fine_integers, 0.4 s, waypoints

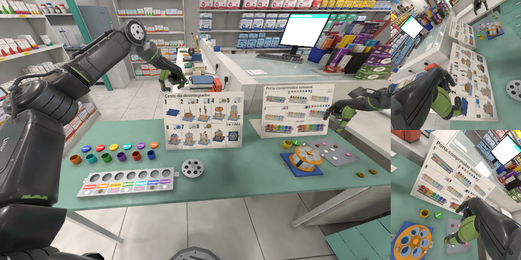R 641 -468 218, 0 0 -100, 100 3 0, 46, tips 15 5 127, 15 88 125, 7 43 74, -9 40 66, -22 39 60. L 603 200 322, 0 0 -100, -64 77 0, 16, tips 17 -25 107, 17 -69 108, 7 -44 74, -10 -41 66, -21 -39 60. Base. Camera 108 15 555, 74 14 -66, 19 -98 0
64082,-46788,21766,-21833,-22585,82,4573,1540,488,12654,1536,8795,12526,656,4329,7443,-948,4033,6560,-2165,3922,5967,60333,19977,32154,10741,-29475,50,1617,1715,-2495,10667,1706,-6872,10806,655,-4353,7371,-1022,-4059,6608,-2123,-3931,5961,0,0,0

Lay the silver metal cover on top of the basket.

60920,-37472,20111,-20893,-23414,15,3036,1535,1434,12476,1536,7469,12530,657,4330,7454,-950,4045,6562,-2153,3921,5973,60339,20001,32136,10626,-29533,59,1644,1641,-2477,10686,1700,-6787,10809,657,-4380,7320,-1026,-4025,6568,-2084,-3938,5972,37,-2,0
